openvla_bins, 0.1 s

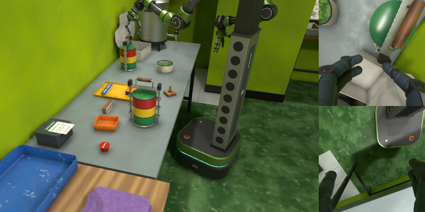R 494 -478 2067, -3 85 52, -56 42 -72, 126, tips 0 -75 146, 12 74 147, -12 74 147. L -190 -547 1862, -4 85 52, -99 4 -13, 36, tips 0 28 147, 12 -25 147, -12 -25 146. Base. Camera 1566, 3 -85 -52

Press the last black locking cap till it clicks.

128 128 128 128 128 128 255 128 128 128 128 128 128 128 128 128 128 128 128 128 128 128 70 128 128 128 128 128 128 128 128 128 128 128 128
